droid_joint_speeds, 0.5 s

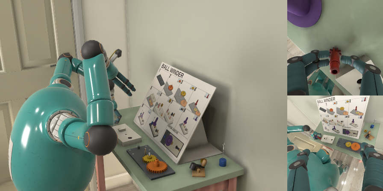R joints 66 97 21 126 -42 88 -40, 222 -197 1336, 44 60 -67, 55 -77 -32, 126, tips 0 -75 146, 12 74 147, -12 74 147. L joints 68 104 -73 136 -90 69 20, 288 355 920, 0 0 -100, 87 -50 0, 24, tips 0 21 130, 12 -20 130, -12 -20 130. Torso joints 481. Base. Camera -35 -1433 1722, 27 90 -33, 96 -29 -3

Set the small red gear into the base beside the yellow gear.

[0.00, 0.00, 0.00, 0.00, 0.00, 0.00, 0.00, 0.00, 0.000, 0.000, 0.000, 0.000, 0.000, 0.000, 0.000, 0.000, 0.000, -0.01, -0.01, 0.00, 0.00, -0.01, 0.00, 0.00, 0.92, 0.000, -0.010, 0.000, 0.000, 0.015, 0.000, 0.000, 0.015, 0.000, 0.000, 0.000, 0.000, 0.000]
